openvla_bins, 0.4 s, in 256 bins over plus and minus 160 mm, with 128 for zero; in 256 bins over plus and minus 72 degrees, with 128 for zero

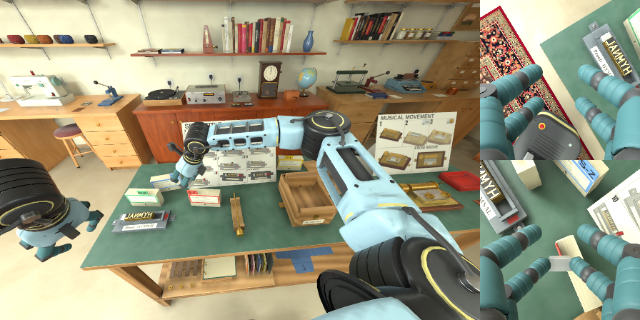R -199 68 584, -41 57 72, 44 -57 70, 32, tips 19 -24 131, 19 24 131, -19 17 131, -19 -18 130. L -382 164 365, -42 55 72, 45 -56 70, 32, tips 19 24 131, 19 -24 131, -19 -24 131, -19 24 131. Base. Head -30 39. Camera 578, 0 -78 -63

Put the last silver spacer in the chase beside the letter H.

58 177 122 128 100 106 74 128 128 128 128 128 128 128 128 128 128 128 128 128 128 128 128 128 128 72 128 128 128 128 128 128 128 128 128 128 128 128 128 128 128 128 128
